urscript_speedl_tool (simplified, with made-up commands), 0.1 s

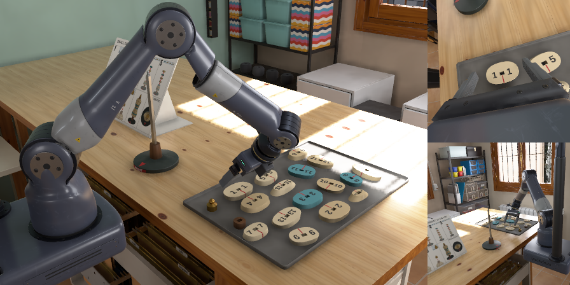R 50 583 1032, -44 76 48, 74 0 68, 101. Base. Camera 647, -1 43 90, 100 3 0

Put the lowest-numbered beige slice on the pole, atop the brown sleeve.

speedl(in_tool([-0.029, -0.001, 0.038, 0.00, 0.00, 0.00]), a=5)
rq_move(20)
set_base([0.000, 0.000, 0.00])
